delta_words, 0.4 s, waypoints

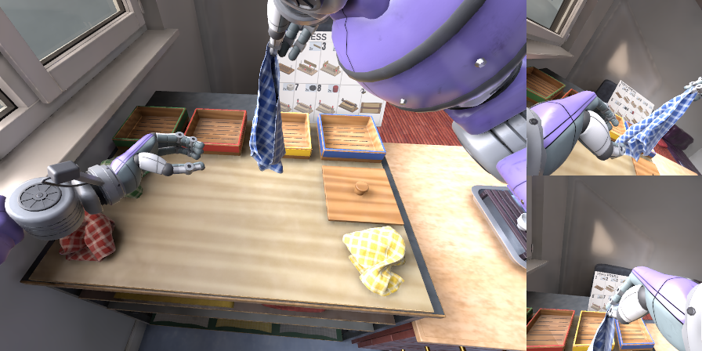R 21 136 370, -22 87 44, 42 -32 85, 0, tips 15 42 124, 22 50 126, 4 47 125, -13 47 122. L -126 308 307, 93 30 20, 19 6 -98, 32, tips 15 -23 125, 20 -70 126, 4 -70 125, -13 -71 121. Base. Head 0 50. Camera 539, 0 77 64, 100 0 0

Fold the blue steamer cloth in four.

R left 2 down 1 away 7 tipaway 1 cw 10 open 1t506540475i496474486m502487492r500500500 L right 0t500499500r500500500 B500500500 E500500
